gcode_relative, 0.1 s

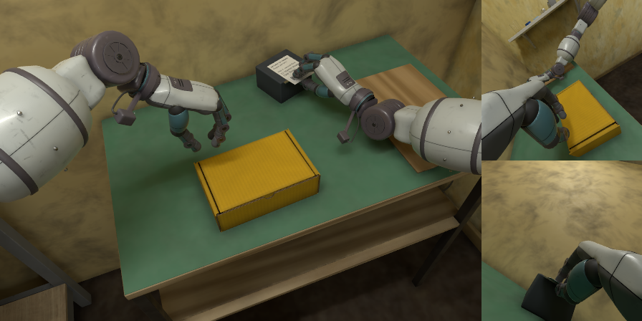R 963 -110 81, 79 40 -47, 43 20 88, 0, tips 22 47 152, 30 67 155, 6 68 154. L 722 172 168, 0 -1 -100, -17 99 -1, 19, tips 21 -38 153, 30 -78 154, 6 -78 154. Base. Camera 197 147 710, 64 -5 -77, -20 -97 -10

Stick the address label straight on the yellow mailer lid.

T1 G91 G1 X2.6 Y1.0 Z6.0
T2 G91 G1 X0.0 Y0.0 Z0.0 A0.0 B0.0 C0.0 S19.7
